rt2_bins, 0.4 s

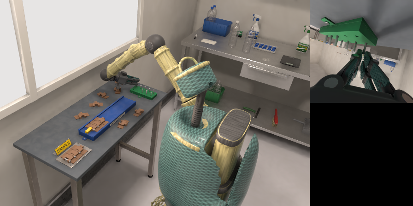R 685 -471 72, -60 -73 -34, 77 -63 0, 8. Base. Camera -268 1087 1100, 38 -75 -55, -86 -50 9

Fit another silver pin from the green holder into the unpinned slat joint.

0 126 133 158 130 126 126 255 128 128 128
